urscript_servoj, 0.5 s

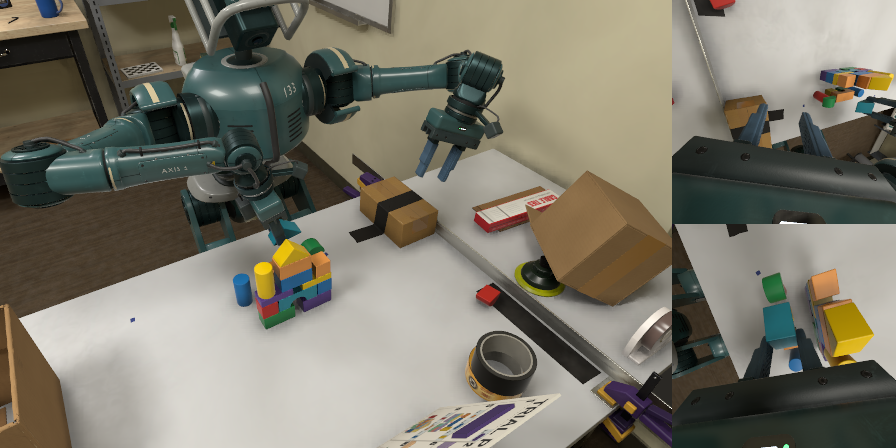R joints 109 44 -97 125 109 -74 -8, 339 -91 160, -4 24 -97, 100 -5 -5, 33. L joints 99 59 -76 102 116 -96 34, 427 225 245, -4 -36 -93, -26 -90 36, 45. Torso joints 263. Base. Camera 999 -353 744, -67 41 -63, 52 85 0
servoj([1.9012, 0.7758, -1.7010, 2.1836, 1.9086, -1.2928, -0.1436]) # right
rq_move(178) # right
servoj([1.7272, 1.0311, -1.3211, 1.7790, 2.0239, -1.6779, 0.5858]) # left
rq_move(151) # left
set_torso([0.263])
set_base([0.000, 0.000, 0.0000])

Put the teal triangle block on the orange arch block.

servoj([1.8835, 0.6491, -1.8196, 2.2097, 1.7438, -1.3728, -0.0545]) # right
rq_move(255) # right
servoj([1.7521, 1.0220, -1.3527, 1.7428, 1.9992, -1.7362, 0.6469]) # left
set_torso([0.262])
